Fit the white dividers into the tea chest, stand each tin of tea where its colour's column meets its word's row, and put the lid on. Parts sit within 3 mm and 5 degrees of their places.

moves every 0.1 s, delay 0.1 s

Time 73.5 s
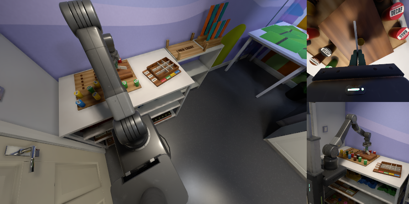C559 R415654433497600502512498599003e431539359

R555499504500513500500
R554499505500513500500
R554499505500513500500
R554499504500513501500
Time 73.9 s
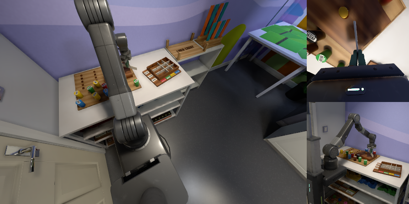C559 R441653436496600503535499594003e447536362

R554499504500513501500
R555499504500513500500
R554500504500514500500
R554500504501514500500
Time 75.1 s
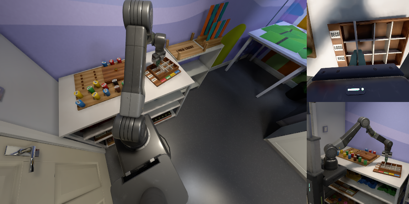C559 R503657442495600506578500563003e480542369

R501506499500501499500
hold
hold
hold
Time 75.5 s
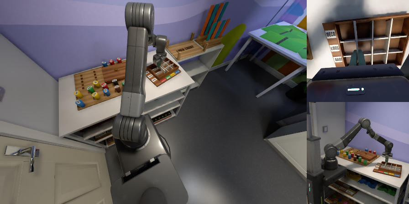C559 R504659442495600506578500562003e480543370

hold
R499499499
R498499499
hold
hold
R499499498
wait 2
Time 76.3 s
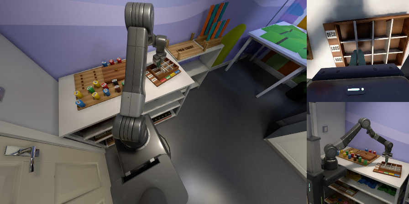C559 R503659442495600506578500562003e480543370

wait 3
R498499500
R496501501
R497505500
R499509499
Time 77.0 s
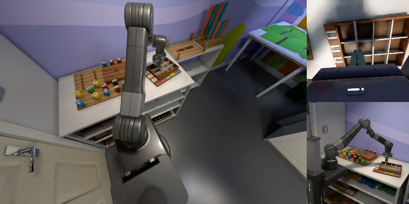C559 R502660443495600506578500562003e479544371

R501507497
R501504496
R501504497498500498500
R500508499496500497500
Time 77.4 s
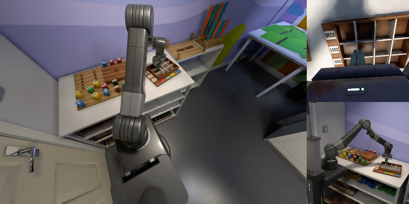C559 R503663442495600506578500562003e479545372

R499512500496500497500
R499513500497500498500
R499512499
R499511499500500499500
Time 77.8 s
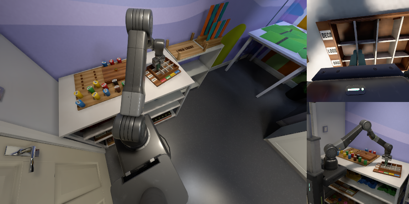C559 R503667442499600500578500562003e478549375

R500507499
R500504499
hold
hold
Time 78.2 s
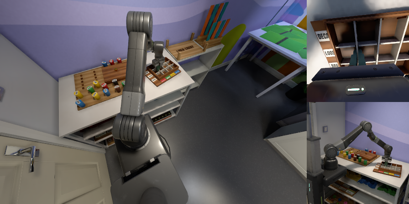C559 R503671442500600500578500562003e478551376

hold
R499499499500500500517
hold
hold
hold
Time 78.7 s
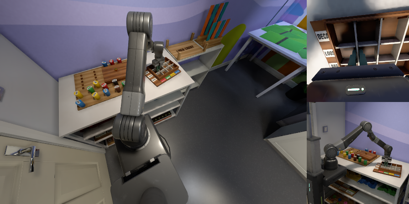C559 R503671442500600500578500562019e478551377

R500499498
hold
hold
hold
R500493499
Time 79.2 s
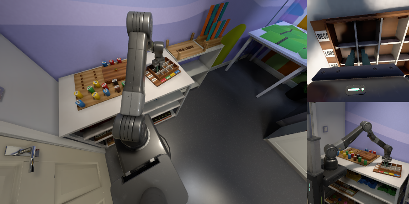C559 R503671442500600500578500562020e478551376

R499484499
R497472497500501500500
R492465493500503500538
R482468483500509500500
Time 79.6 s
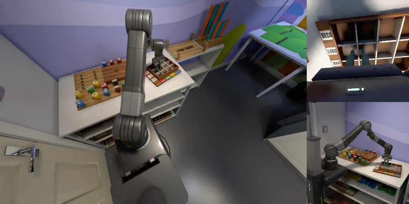C559 R502665442500600500579500562020e478548374

R471475474500514500500
R463484469500517500500
R461491467500518500500
R461496466500518500500
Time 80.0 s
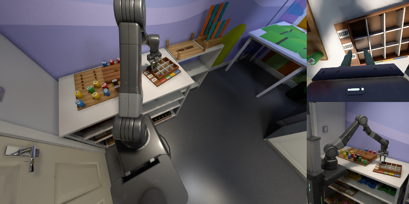C559 R489654431500600500590500543057e469533362

R462498466500518500500
R462499466500518501500
R461499467500518501500
R461499467500518500500
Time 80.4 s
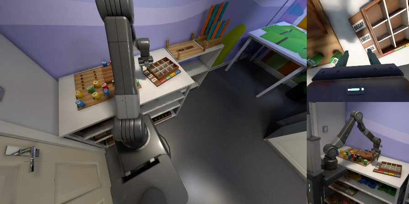C559 R475654418500600501598500521058e463527356

R462500467499517500500
R467503471499515500500
R474506476500513501500
R484508485500508501500
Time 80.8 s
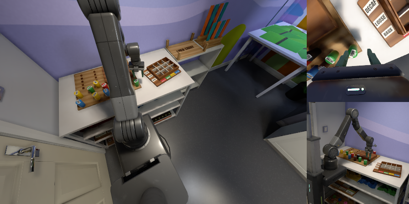C559 R458655404501600500600499494058e453522348

R493508493
R498506498
R500502499500500500500
hold
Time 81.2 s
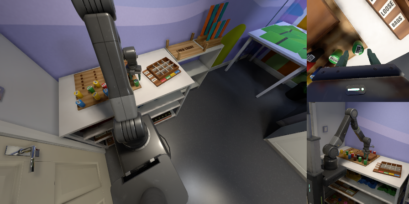C559 R455658401500600500599500489058e452523349

hold
R500508499
R500516499
R500518499
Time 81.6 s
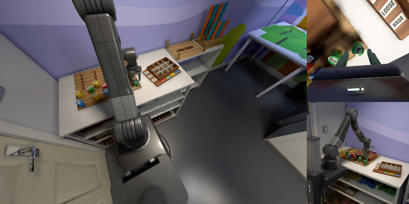C559 R455660401500600500599500489058e452524350

R500515498
R501508498
R500502499
hold
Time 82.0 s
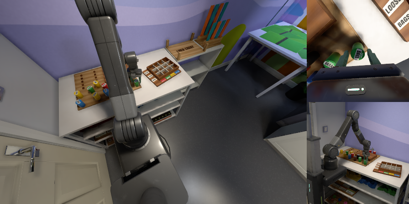C559 R456666401500600500599500489058e451527354

R500499499500500500460
R500499499500500500460
R500499499500500500460
hold
R500500499500500500460
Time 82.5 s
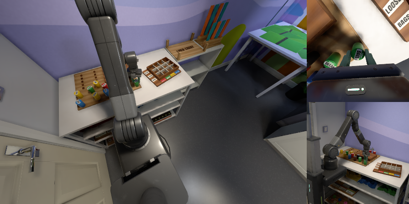C559 R455666401500600500599500489041e450527354

R500500499501500500490
R500500499501500500490
R500500499500500500490
hold
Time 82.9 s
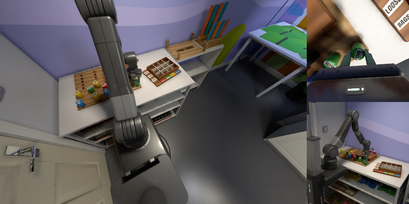C559 R455666401500600500599500489040e450527354

hold
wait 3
R500493499
R502484500
R509472503
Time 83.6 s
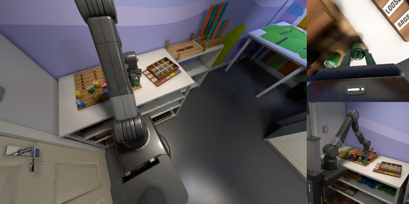C559 R455665401500600500599500489040e451527353

R518465508
R530468515
R540477521
R545486524
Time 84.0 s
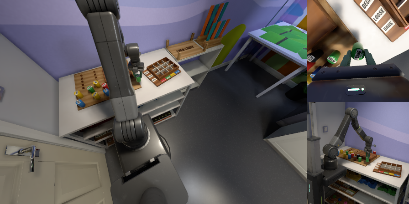C559 R463652405500600500599500489040e457521348

R547491525
R548496524
R548498524
R548499524
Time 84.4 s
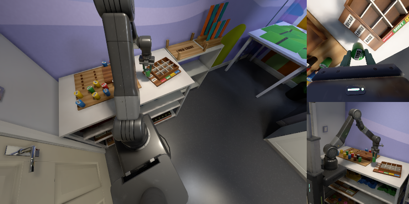C559 R485648417499600500599500489040e470525354

R547499524
R547499524
R546499524
R541502521
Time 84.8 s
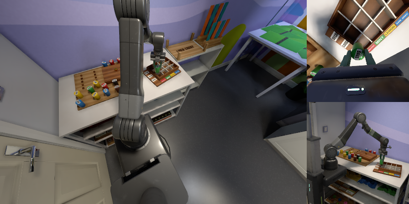C559 R503648427500600500599500489040e477531360

R533505516
R520508509
R508508504
R501505500
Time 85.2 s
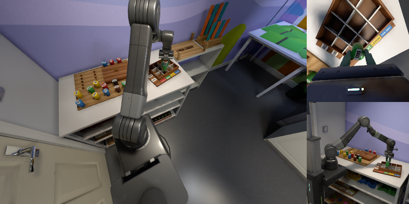C559 R517650435500600500599500489040e485538365

hold
hold
hold
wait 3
R499509500
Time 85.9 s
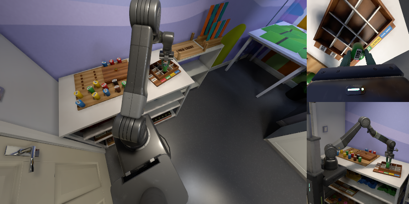C559 R518652435500600500599500489040e485539366

R499519501
R499525500
R500523499
R500516498
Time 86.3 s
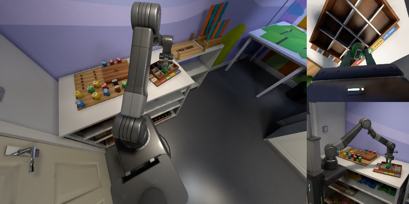C559 R517659436500600500599500489040e486543369

R500508499500500500518
hold
hold
hold
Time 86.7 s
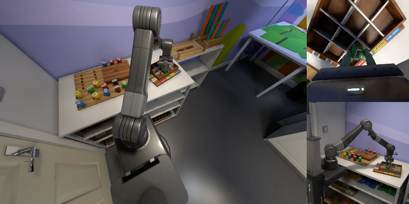C559 R518664436500600500599500489040e486546371

hold
R499499498
hold
hold
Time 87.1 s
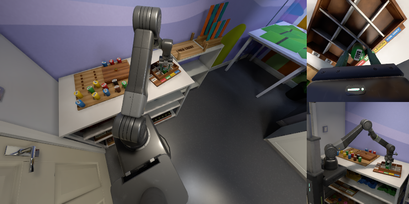C559 R517664435500600500599500489058e486546371

hold
R500491499
R499483499
R495476497
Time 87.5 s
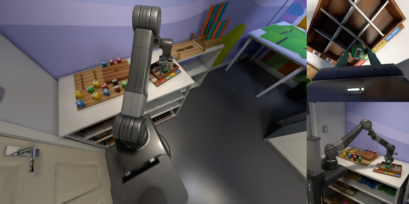C559 R517662435500600500599500489058e486545371

R488475494
R474481487
R459489481
R450495477
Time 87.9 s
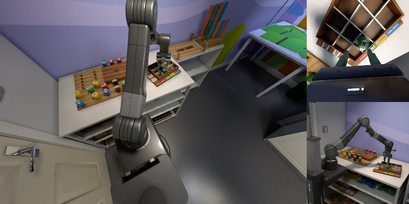C559 R509654432500600500599500489058e482538366

R448498476
R448499476
R448499476
R449499476
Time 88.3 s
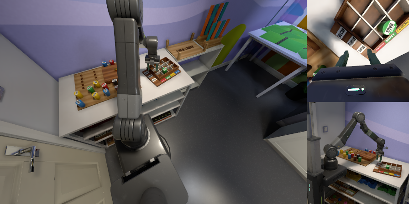C559 R488653422500600500599500489058e471530359

R449499476
R448500476
R448500476
R448499476
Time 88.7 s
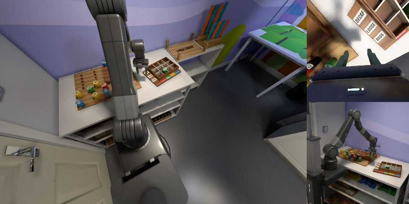C559 R466653412500600500599500489058e459525353

R448499476
R449499476
R450500477
R456504480
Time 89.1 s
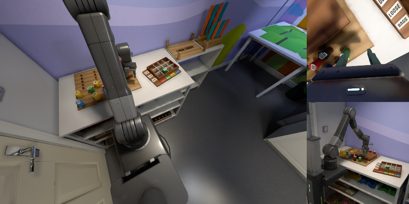C559 R444653402500600500599500489058e448522346

R464508483
R478511489
R491511495
R499507498
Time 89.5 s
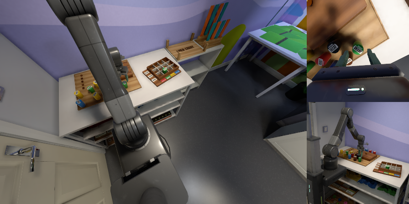C559 R431657396500600500599500489058e439523344

hold
R500499499
hold
R500501499
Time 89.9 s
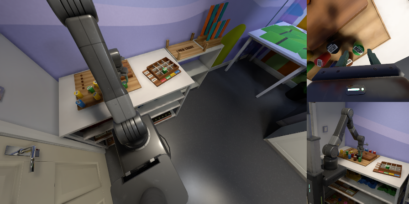C559 R430658396500600500599500489058e439523344

R501508499
R502515498
R502518498
R501515498
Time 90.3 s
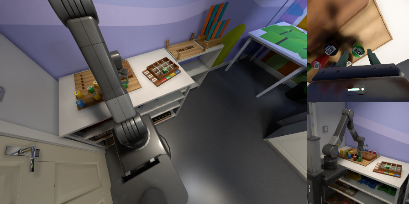C559 R431663396500600500599500489058e438525346

R500508499
R500502499
hold
R500499499501500500460
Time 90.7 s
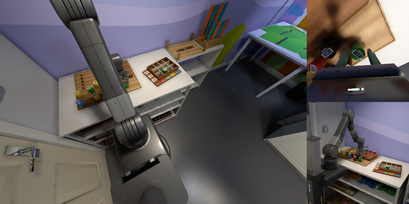C559 R431666396500600500599500489058e436527349

R500499499501500500460
R500499499500500500460
hold
R501499500500500500460
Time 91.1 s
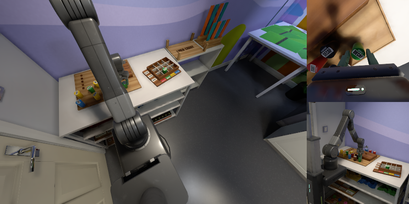C559 R431666396500600500599500489041e436527349

R501499499500500500490
R500499499500500500490
R500499499500500500490
hold
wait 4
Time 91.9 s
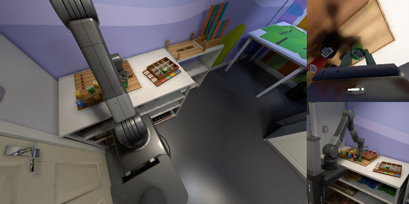C559 R431666396500600500599500489040e436527349

hold
R501500499
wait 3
R500492500
R501483500
R506471504
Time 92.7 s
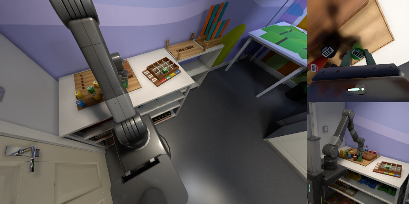C559 R431662396500600500599500489040e438525347

R513462510
R523462519
R531469527
R537479532
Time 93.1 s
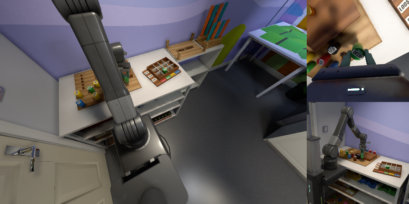C559 R438649402500600500599500489040e444520342

R539485534
R540490534
R541493535
R541496535
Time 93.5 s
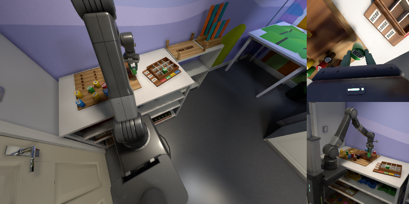C559 R454643417500600499599500489040e453522347

R541498535
R541499535
R541499535
R540499535
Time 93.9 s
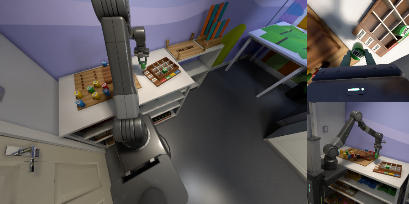C559 R472643433500600499599500489040e461528357

R540499535
R540499535
R539500534
R535502530
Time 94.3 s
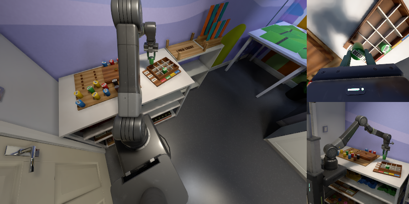C559 R491643450500600499599500489040e471542370

R528505524
R517507514
R507508505
R501505500
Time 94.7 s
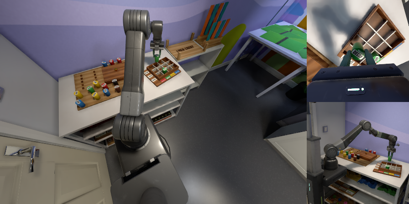C559 R499646457500600499599500489040e475550375

hold
R499499499
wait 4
R499499498
hold
hold
hold
